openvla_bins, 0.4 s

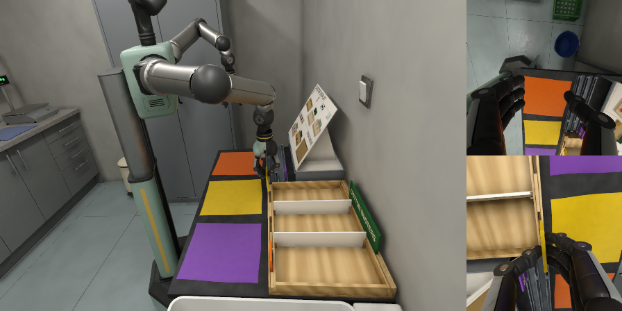R 131 68 1035, 10 88 46, -99 4 14, 1, tips 0 -11 144, 23 8 146, 0 8 147, -23 8 147. L -1 -294 1479, 12 88 46, 99 -5 -15, 65, tips 0 42 145, 23 -40 147, 0 -40 147, -23 -40 147. Base. Camera 682, -11 -88 -45

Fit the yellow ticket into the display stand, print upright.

132 147 130 128 127 129 0 128 128 128 128 128 128 128 128 128 128 128 128 128 128 128 128 128 128 130 128 128 128 128 128 128 128 128 128 128 128 128 128 128 128
